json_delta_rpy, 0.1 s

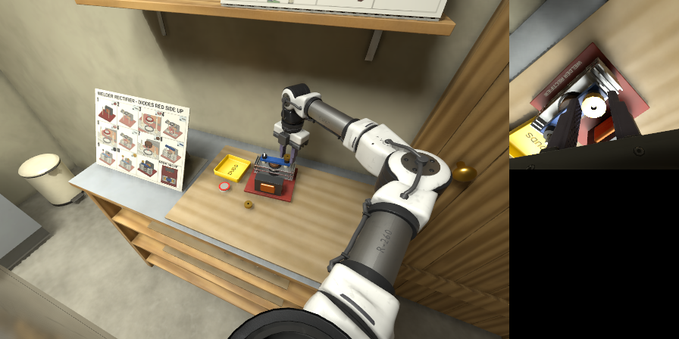R 827 146 952, 0 0 -100, -40 -92 0, 34. Base. Head 23 44. Camera 246 31 1456, 66 27 -70, 38 -92 0

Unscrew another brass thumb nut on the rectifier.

{"arm": {"position": {"x": 0.1, "y": -0.1, "z": -0.4}, "rotation": {"roll": 0.0, "pitch": 0.0, "yaw": -12.7}}}
